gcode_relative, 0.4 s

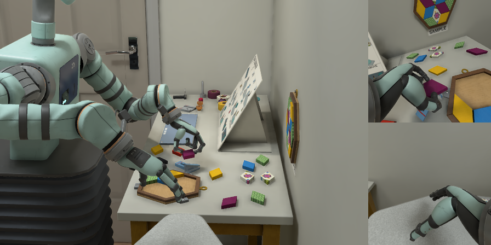R 421 -463 203, 22 36 -91, 85 -53 0, 81, tips 13 -10 103, 18 89 104, 3 90 105. L 436 58 58, -1 -47 -89, -96 -25 14, 20, tips 14 -17 91, 14 -61 92, 5 -38 53. Base. Camera 562 -1456 705, -9 94 -34, 100 8 -2

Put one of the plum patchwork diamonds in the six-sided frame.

T2 G91 G1 X-20.1 Y-72.6 Z-16.9 A-0.2 B0.4 C-11.8 S4.9
